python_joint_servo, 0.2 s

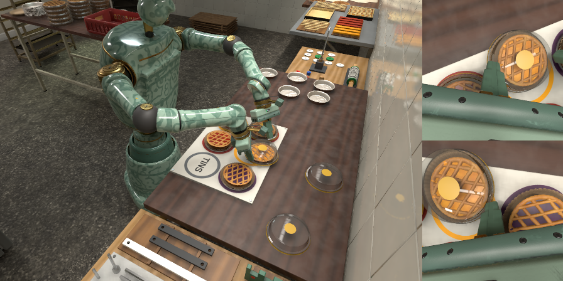R joints 104 35 -98 79 -117 76 5, 665 -190 54, 33 13 -93, 34 -94 -1, 0. L joints 109 0 -111 54 -98 55 7, 697 -52 73, 44 -30 -85, -57 -82 -1, 0. Torso joints 245. Base. Camera 851 -923 790, -33 68 -66, 90 44 0
right.servo_j([1.817, 0.603, -1.708, 1.371, -2.040, 1.329, 0.082])
right.gripper.move(0.000)
left.servo_j([1.908, -0.004, -1.935, 0.942, -1.709, 0.968, 0.118])
left.gripper.move(0.000)
torso.move(0.245)
base.move(0.000, 0.000, 0.000)

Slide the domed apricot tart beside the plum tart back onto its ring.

right.servo_j([1.819, 0.624, -1.708, 1.384, -2.037, 1.329, 0.072])
left.servo_j([1.905, 0.040, -1.935, 0.972, -1.709, 0.956, 0.105])
